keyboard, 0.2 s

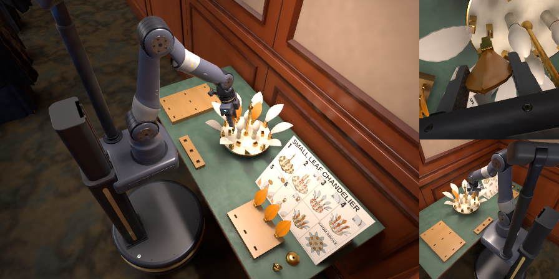R 114 893 838, 25 96 -9, 31 1 95, 48. Base. Camera 1096, 1 78 63, 100 -1 0

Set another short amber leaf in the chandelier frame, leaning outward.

> a9 f13 w42 q11 x18
